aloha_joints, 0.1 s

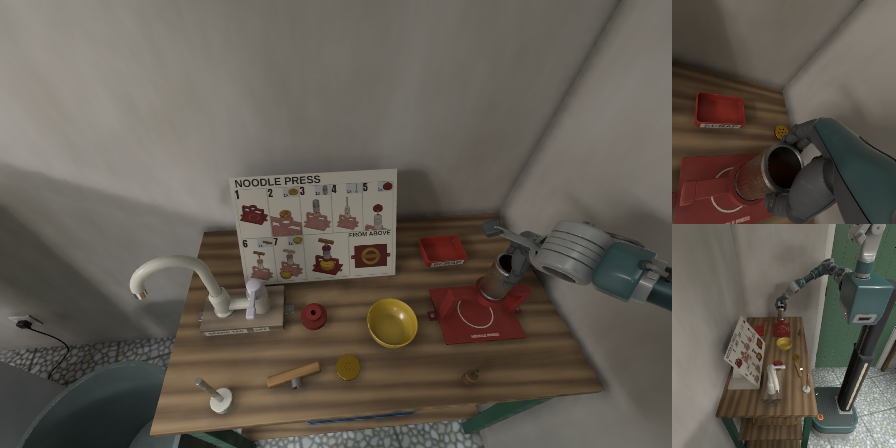R joints 43 87 -65 119 39 -62 83, 451 -399 1005, 0 2 -100, 83 -56 -1, 47, tips 14 15 124, 25 78 125, 6 75 125, -10 42 56, -22 41 51. Torso joints 824. Base. Camera 129 -11 1543, 66 -5 -75, -7 -100 0
[0.759, 1.516, -1.136, 2.074, 0.683, -1.083, 1.447, 0.49, 0.014, 0.015, 0.124, 0.025, 0.078, 0.125, 0.006, 0.075, 0.125, -0.010, 0.042, 0.056, -0.022, 0.041, 0.051, 0.824, 0.000, 0.000, 0.000]

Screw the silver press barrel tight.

[0.786, 1.353, -1.090, 2.039, 0.676, -1.532, 1.836, 0.33, 0.018, 0.042, 0.118, 0.023, 0.064, 0.123, 0.006, 0.064, 0.122, -0.011, 0.042, 0.056, -0.021, 0.041, 0.052, 0.824, 0.000, 0.000, 0.000]
